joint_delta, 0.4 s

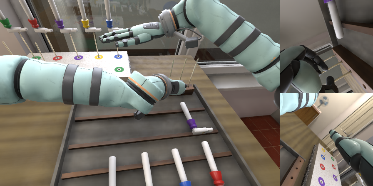R joints 102 56 -50 80 144 -73 -20, 633 -46 174, 4 38 -92, 10 92 38, 25, tips 46 87 63, 22 121 81, 3 129 86. L joints 121 31 -88 97 40 -44 23, 608 -178 86, 86 -16 -48, 19 98 0, 7, tips 15 -25 91, 15 -53 92, 5 -36 62. Torso joints 73. Base. Head -9 23. Camera 290 -15 375, 69 -14 -71, -14 -99 6

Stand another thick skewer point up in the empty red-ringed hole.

R500500500500500500500499t501500500i500500501m500500501 L497484493456498532478501t500500500i501500500m500500500
